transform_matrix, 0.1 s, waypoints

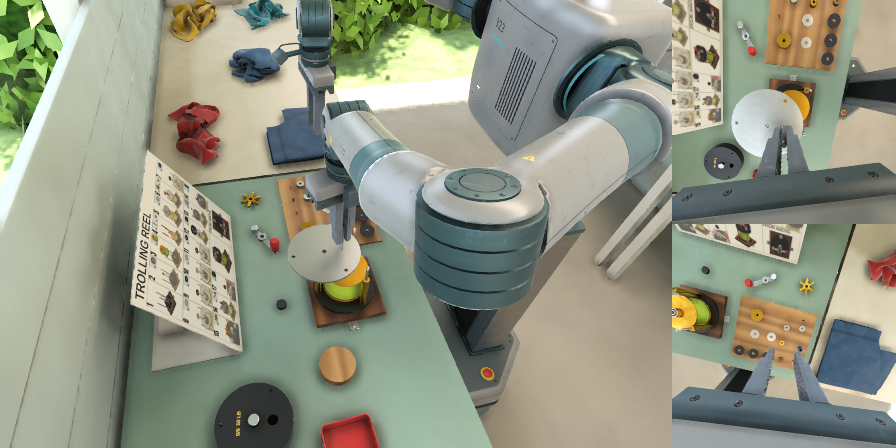R 453 -228 266, 0 0 -100, 10 -99 0, 36. L 472 126 247, 0 1 -100, -97 -25 0, 9. Base. Camera 626 639 874, -18 -65 -74, -97 23 3
right matrix: 0.995 0.104 -0.002 0.453 0.104 -0.995 0.000 -0.228 -0.002 0.000 -1.000 0.266; gripper: 0.036
left matrix: 0.248 -0.969 -0.005 0.472 -0.969 -0.249 0.007 0.126 -0.008 0.003 -1.000 0.247; gripper: 0.009
base: 0.000 0.000 0.000

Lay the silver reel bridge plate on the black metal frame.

right matrix: 0.995 0.104 -0.001 0.453 0.104 -0.995 0.000 -0.228 -0.001 0.000 -1.000 0.266
left matrix: 0.253 -0.968 0.000 0.471 -0.968 -0.253 -0.002 0.079 0.002 0.000 -1.000 0.240; gripper: 0.000
